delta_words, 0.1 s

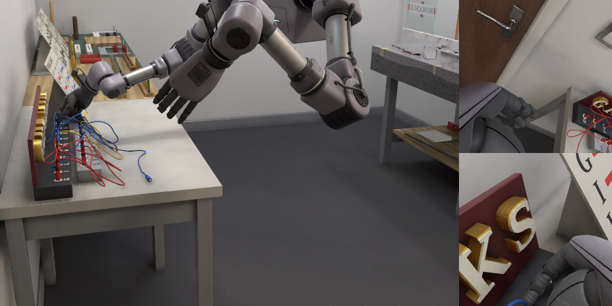R -593 575 1961, -47 73 -49, -52 22 82, 0, tips 15 37 123, 21 57 124, 5 43 68, -12 41 60, -27 38 55. L -102 280 1202, -21 46 86, 70 -55 46, 96, tips 15 12 123, 26 -105 124, 5 -106 125, -16 -106 122, -40 -102 103. Base. Camera 648, 0 34 94, 100 0 0

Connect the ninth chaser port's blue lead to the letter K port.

R right 9 up 15 away 10 tipaway 3 ccw 3 tipright 2 open 11t500491501i501509501m500500505r500499506l500499504 L right 0m500500500 B500500500
